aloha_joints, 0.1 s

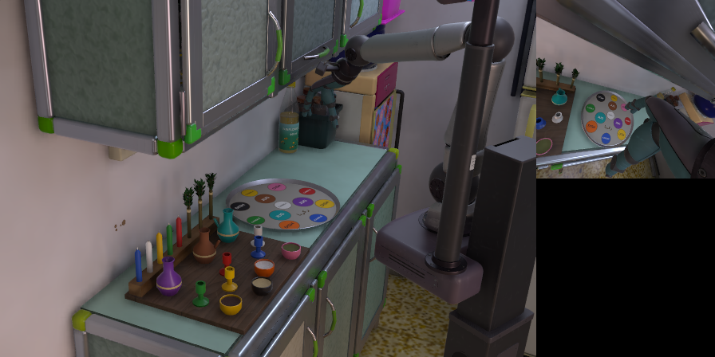R joints 3 -6 11 110 -6 39 11, 476 60 379, 0 0 -100, 100 0 0, 96, tips 15 -12 123, 24 105 124, 6 106 125, -10 40 66, -22 39 60. Torso joints 772. Base. Camera -818 1224 976, 72 -55 -41, -60 -80 3
[0.060, -0.097, 0.192, 1.922, -0.103, 0.677, 0.195, 1.00, 0.015, -0.012, 0.123, 0.024, 0.105, 0.124, 0.006, 0.106, 0.125, -0.010, 0.040, 0.066, -0.022, 0.039, 0.060, 0.772, 0.000, 0.000, 0.000]

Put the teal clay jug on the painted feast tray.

[0.062, -0.093, 0.193, 1.926, -0.104, 0.670, 0.197, 1.00, 0.015, -0.012, 0.123, 0.024, 0.105, 0.124, 0.005, 0.106, 0.125, -0.010, 0.040, 0.066, -0.022, 0.039, 0.060, 0.751, 0.000, 0.000, 0.000]
